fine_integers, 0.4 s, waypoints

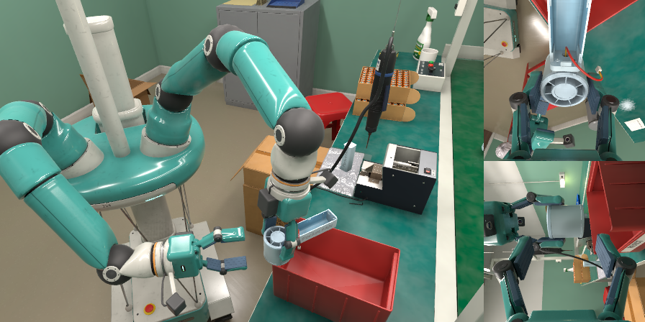R 590 229 202, 21 98 0, 0 0 -100, 76. L 605 296 215, 2 -14 -99, 99 14 0, 53. Camera 950 140 696, -76 22 -61, 31 95 -5
58998,22869,20192,-15636,1639,-1654,7583,60464,29589,21526,19840,22958,-1451,5283

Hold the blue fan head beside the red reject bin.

60367,29855,20199,-15725,1668,-1591,7585,60489,29606,21567,19944,22881,-1464,4349
